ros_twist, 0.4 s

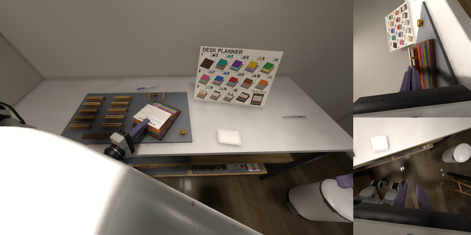R 350 -320 1031, 0 0 -100, 0 -100 0, 30. L 390 297 884, 99 -9 -11, -11 1 -99, 2. Base. Head 24 52. Camera 139 31 1343, 57 25 -78, 41 -91 0

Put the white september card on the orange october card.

right_twist: {linear: {x: 0.000, y: 0.000, z: 0.000}, angular: {x: 0.00, y: 0.00, z: 0.00}}
right_gripper: {position: 0.030}
left_twist: {linear: {x: 0.001, y: 0.001, z: -0.014}, angular: {x: 0.00, y: 0.00, z: 0.00}}
left_gripper: {position: 0.000}
cmd_vel: {linear: {x: 0.000, y: 0.000}, angular: {z: 0.000}}
head: {pan: 0.00, tilt: 0.00}
